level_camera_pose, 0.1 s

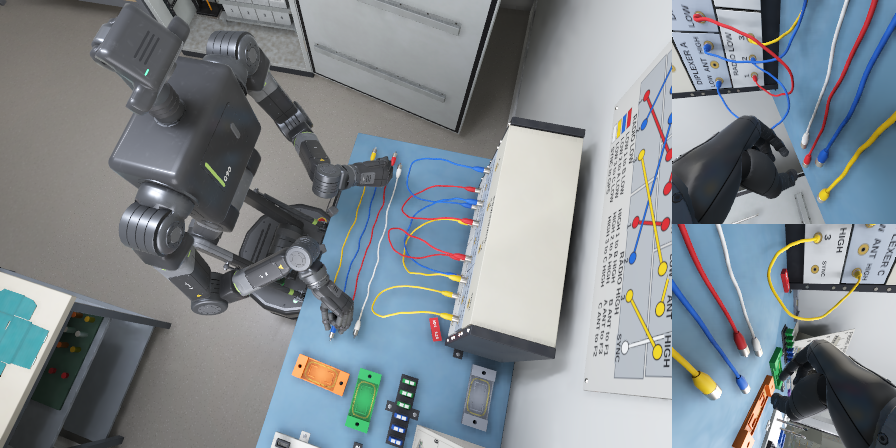R -131 1079 104, -21 64 -74, 96 0 -28, 10, tips 15 29 124, 15 64 125, 6 44 74, -10 40 66, -21 39 59. L 6 1082 562, 23 64 73, -95 0 31, 10, tips 15 -29 124, 15 -65 125, 7 -43 74, -10 -40 66, -21 -39 60. Base. Camera 1150, -11 93 34, 99 12 0
R467770276479564426596500472010t500500500i500500500m500500500r500500500l500500500 L501771390523564573405500531010t500500500i500500500m500500500r500500500l500500500 B500500500

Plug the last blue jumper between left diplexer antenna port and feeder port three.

R465773277478564427596500471010i500500501m500500499l500500501 L499773391523564573405500530010i501500500
